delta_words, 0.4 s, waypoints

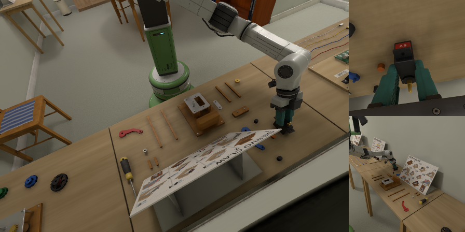R 362 596 350, 14 92 -36, 93 0 36, 29. Base. Camera 648, -13 81 57, 99 15 0

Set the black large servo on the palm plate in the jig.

R left 4 up 23 away 1 tipaway 0 close 29 B500500500
